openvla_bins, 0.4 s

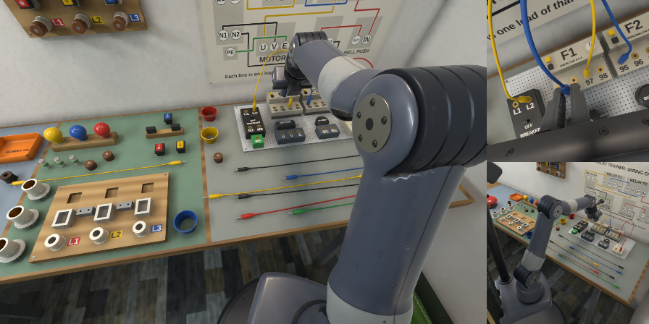R 134 -224 705, -3 9 100, 100 -4 4, 10. Base. Head 20 52. Camera 545, 0 -61 -79

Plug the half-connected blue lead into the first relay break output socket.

131 131 160 149 122 122 0 128 128 128 128 128
